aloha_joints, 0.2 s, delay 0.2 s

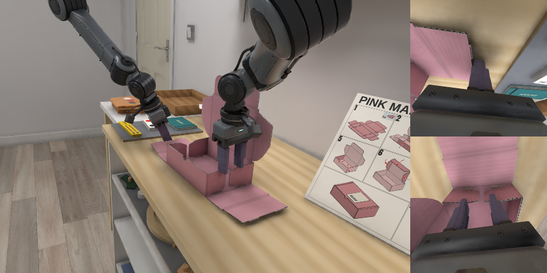R joints 26 31 -73 93 -54 -51 24, 310 -98 71, 7 7 -99, -98 -16 -8, 43. L joints -13 45 -51 96 8 -38 53, 273 261 19, 41 -4 -91, 10 99 0, 0. Torso joints 638. Base. Camera -92 -693 402, 45 83 -34, 89 -46 6
[-0.234, 0.789, -0.892, 1.682, 0.133, -0.661, 0.931, 0.00, 0.455, 0.535, -1.280, 1.617, -0.950, -0.891, 0.417, 0.46, 0.638, 0.000, 0.000, 0.000]

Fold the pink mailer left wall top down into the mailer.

[-0.288, 0.761, -0.793, 1.713, 0.069, -0.690, 1.171, 0.00, 0.448, 0.528, -1.296, 1.580, -0.924, -0.883, 0.396, 0.49, 0.638, 0.000, 0.000, 0.000]
